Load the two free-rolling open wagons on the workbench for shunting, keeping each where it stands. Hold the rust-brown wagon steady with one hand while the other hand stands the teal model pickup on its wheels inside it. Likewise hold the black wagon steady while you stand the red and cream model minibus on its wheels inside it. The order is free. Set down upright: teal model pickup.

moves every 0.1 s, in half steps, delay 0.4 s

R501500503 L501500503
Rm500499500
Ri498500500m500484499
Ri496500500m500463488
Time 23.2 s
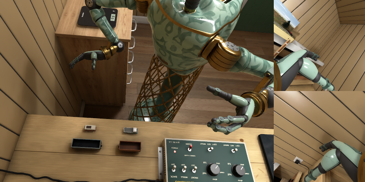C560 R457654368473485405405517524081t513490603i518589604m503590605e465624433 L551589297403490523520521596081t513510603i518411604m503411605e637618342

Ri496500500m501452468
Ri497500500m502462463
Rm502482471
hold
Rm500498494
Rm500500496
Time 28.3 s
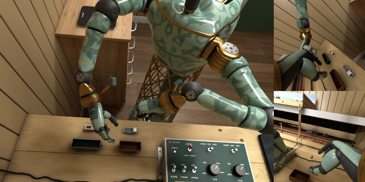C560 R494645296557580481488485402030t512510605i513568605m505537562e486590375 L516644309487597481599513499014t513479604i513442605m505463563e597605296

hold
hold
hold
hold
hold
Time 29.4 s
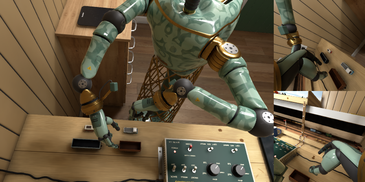C560 R496645293555583488496489401030t512510605i513568605m505537562e492596370 L514647310492596475600507495014t513479604i513442605m505463563e590605294

R503514508e498526499 L500514504e500520500
R503528508e498542499 L501528503e500536500
R501542507e500554500 L501542503e500544500
R501550507e499558497 L500550504e498546499
R503550508e500554496 L500550504e498544499
R503536508e502544496 L500536504e498536499
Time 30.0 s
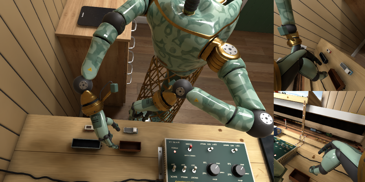C560 R496647293555583488496489401030t512510605i513568605m505537562e491597370 L514650311492596475600507495014t513479604i513442605m505463563e590606294

R502528510e501540498 L500528504e498532499
R502534510e501546498 L500534504e498536499
R501536507e501550498 L500538504e500540500
R501532507e501546498 L501534503e500536500
R501534507e501546498 L501534503e500538500
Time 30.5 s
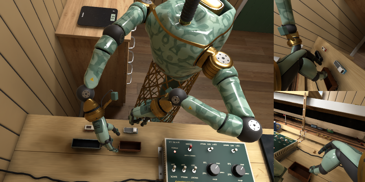C560 R496659293555583488496489401030t512510605i513568605m505537562e491609369 L514662310492596475600507495014t513479604i513442605m505463563e590618294

R503534508e501544498 L500534504e498536499
R503532508e501542498 L500532504e498534499
R501524507e503538499 L500526504e498530499
R501512507e503528499 L501514503e500522500
Re503518499
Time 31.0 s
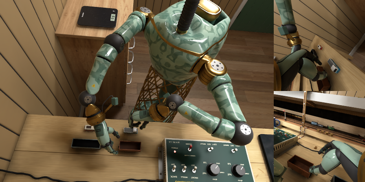C560 R496668293555583488495489401030t512510605i513568605m505537562e491619370 L514671311492596475600507495014t513479604i513442605m505463563e590628294

hold
hold
hold
R502504516 L497506507504500500500
R502510520498500499500 L494512508507500499500
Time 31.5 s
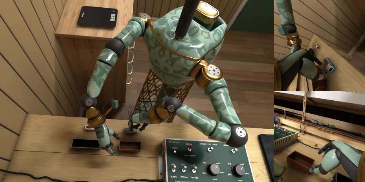C560 R496674293555583488496489401030t512510605i513568605m505537562e491625370 L514676310492596475600507495014t513479604i513442605m505463563e590634294

R508514516 L494518508507500499500
R512520512 L497520507504498500500
R514520508 L500516504
R513516505 L500514504502500501500
R511514505 L500514504
R509512504 L501514503
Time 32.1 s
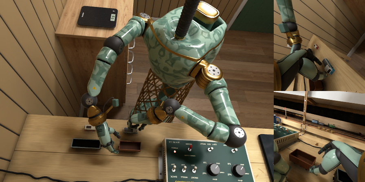C560 R497675294555583487495488401030t512510605i513568605m505537562e490623371 L514678311492597478600507495014t513479604i513442605m505463563e589635294

hold
hold
Li500500501
hold
R502500505
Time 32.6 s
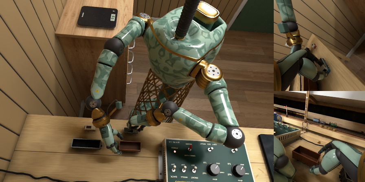C560 R500680295555583488496488401030t512510605i513568605m505537562e491625370 L513682312492598480600507496014t513479604i513442605m505463563e589637294

hold
hold
hold
hold
R501500503500498500500 L499502502
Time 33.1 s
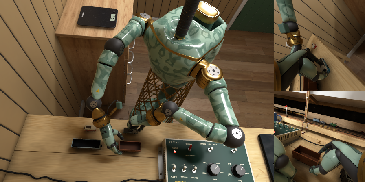C560 R500680295555583487496488401030t512510605i513568605m505537562e491625370 L513682312492598480600508496014t513479604i513442606m505463563e589637294

R499498502t500505500i500496500 Lt500496500i500505500
Rt500512500i500489500 L501500503t500495500i500506500
Rt500503500i500497500m500500499 Li500506500
Rt500502500i500498500m500499500 Lt500501500i501507500
Rt501500500i500499500 L501502503i501507500
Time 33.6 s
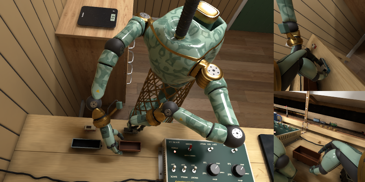C560 R500680294555583488496488401030t512510605i513568605m505537562e491626370 L513682312492598480600508496014t513479604i513442606m505463563e589637294

Rt500503499i500496499m500500499 Lt500501500i501508500
Li501509499
Rt500503500i500498500m500501500 Lt500496499i501505498
Li501504498m500500498
Rm500500499 L501500503i500502498
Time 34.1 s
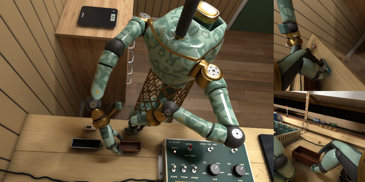C560 R500680294555583488496488401021t512516605i513563605m505536562e491626370 L513682312492598480600507496009t513478605i513449606m505463563e589637294

R502500505i500497500 L500494504i500501499m500500498
Rt500503499i500496499m500500498 L500488504
L500482504
L501476503
L501468503
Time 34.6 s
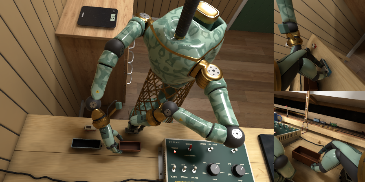C560 R500680294555583488496488401019t512518605i513561605m505537562e491626370 L513682312492598480600507496008t513479605i514455606m505463561e589637294

Ri501498500 L499458502
L500454496
L498462478
L498474458
L497488449
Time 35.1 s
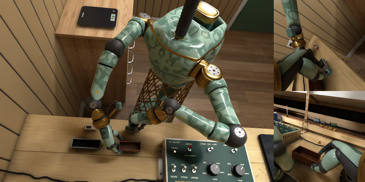C560 R500680294555583488496488401019t512517604i512560605m505537560e491626370 L513676312492598480600507496008t513480605i514455606m505463560e589634294

L497498449
L498500458
L498502469
L499506482
L499508493
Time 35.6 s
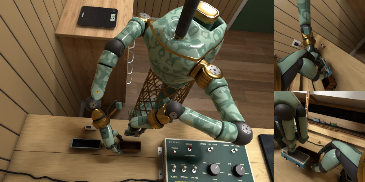C560 R500680294555583488496488401019t512518604i513561605m505537560e491626370 L513668303492598480600507496008t513480605i514455606m505463560e592631295

L500506500
L501502503
hold
hold
hold
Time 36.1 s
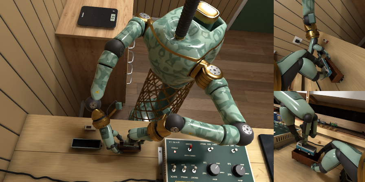C560 R500680294555583488496488401019t512518604i513561605m505537560e491625370 L512669294492598480600507496008t513480605i514455606m505463560e593632295

Rt501502500
R502498512
R503498514
hold
hold
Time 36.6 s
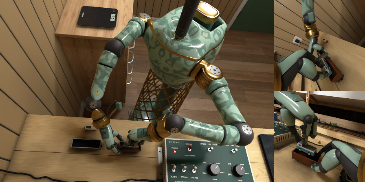C560 R500680294555583488496488401019t512518604i513561605m505537560e491625370 L512669294492598480600507496008t513480605i514455606m505463560e593632295

hold
hold
L498504506501498498500
L492508508500494496500
L492516508500494494500
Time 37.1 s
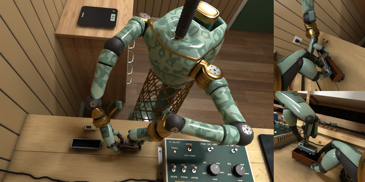C560 R500680295555583488496488401019t513517604i513561605m505537560e491624370 L512669294492598480600507496008t513480605i514455606m505463560e593632295

L495522507502496496500
L498528506
L500528504
L503520503
L503514503
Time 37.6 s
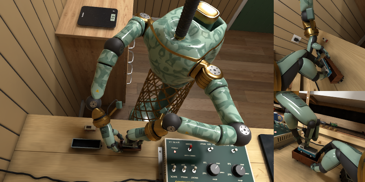C560 R500680295555583488496488401019t513517604i513561605m505537560e491624370 L511671295496598480600504499008t513479605i514455606m505463560e590632294

hold
hold
hold
hold
hold
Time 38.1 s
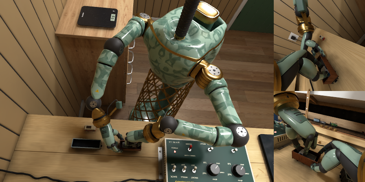C560 R500680295555583488496488401019t513517604i513561605m505537560e491624370 L511677295496598481600504500008t513479605i514455606m505463560e590634294

hold
L500500504t501498500
Lt500501500i500499500
Lt500502500i500498500
Lt500503500i500497501
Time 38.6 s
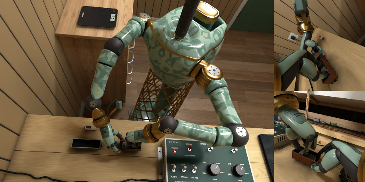C560 R500680295555583488496488401019t513517604i513561605m505537560e491624370 L511678295496598481600504500008t512479605i514455606m505463560e590634294

Lt500503500i499495501
Lt500506500i498485501
Lt500503500i498482498m500500501
Lt500499500i499482497
Lt501496500i500485495m500500502
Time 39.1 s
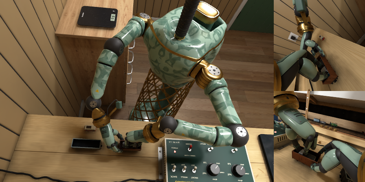C560 R500680295555583488496488401019t513517604i513561605m505537560e491624370 L511678295496598481600504500010t512481605i514455606m505463560e590634294

Lt500497500i500495498
L500496504t500496500i500504501
L500490504t500497500i500508502e494502500
L500486504i500507501e494502500
L498488504e492504499
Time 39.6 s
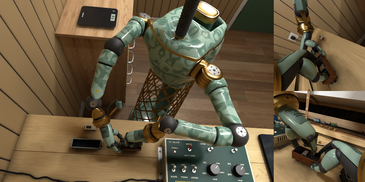C560 R500680295555583488496488401019t513517604i513561605m505537560e491624370 L511678295496598481600504500021t512484605i512438605m505463561e590634294

Rt500501500i500499500 L498490504e494498500
Rt499500500i500499500 L498492506e494494500
Rt500498500i500502500 L496492505t500509500i500492500e492498499
Rt500497500i500503500 L496492505t500517500i500483500e487500499
R500496506t500496500i500505500 L495494507t500517500
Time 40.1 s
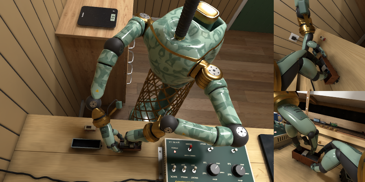C560 R500680295555583488496488401019t513517604i513561605m505537560e491624370 L511676295496598481600504500015t513480605i512441605m505463562e590634294

R495490507t500494500i500506500m500500501 L493494506
R488480508499500502500m500500502 L493494506
R480470511 L492494508
R466466514500504504500t500497500i500503500 L487492510501500498500
R447466519498508510500m500500501 L477488514
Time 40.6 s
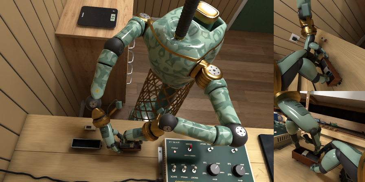C560 R500680295555583488496488401023t513515605i513564605m505537560e491624370 L509674296496598481600504500034t513492605i512428605m505463562e588633294

R428474522495512517500 L459488520
R413484527495516522500 L441492527501502498500
R406494528494518524500 L425496534
R404498527494518524500 L413498537501502498500e409502516
R407500526494518524500 L408502540503502499500
